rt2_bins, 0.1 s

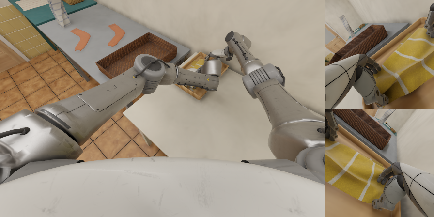R 822 -356 22, 3 -2 -100, 70 72 1, 52, tips 13 16 134, 25 83 135, 7 86 135, -11 86 132. L 658 -184 23, 3 -2 -100, -74 -68 0, 76, tips 11 -4 134, 25 -98 135, 6 -96 135, -11 -98 132. Base. Head 0 60. Camera 121 -3 620, 49 0 -87, 0 -100 0

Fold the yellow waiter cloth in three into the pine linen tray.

0 129 128 128 128 128 128 122 128 128 128 128 128 128 128 128 128 128 128 128 129 129 128 128 128 128 63 128 128 128 128 128 128 128 128 128 128 128 128 128 128 128 128 128
